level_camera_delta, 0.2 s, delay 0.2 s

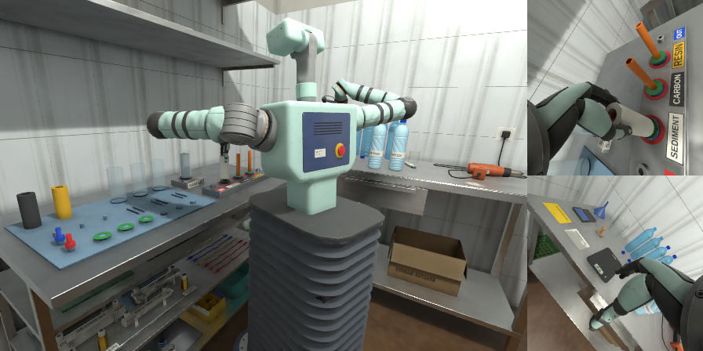R 385 79 1342, 0 100 1, 37 -1 93, 81, tips 13 -10 103, 18 89 104, 3 90 105. L -175 242 1168, -2 100 -1, 32 0 -95, 33, tips 13 -14 104, 19 -59 105, 5 -60 106. Base. Camera 393, 1 26 97, 100 -3 0

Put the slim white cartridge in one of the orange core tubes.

R500500500 L501511500500500500485t502472492i499514496m499514495 B500500500
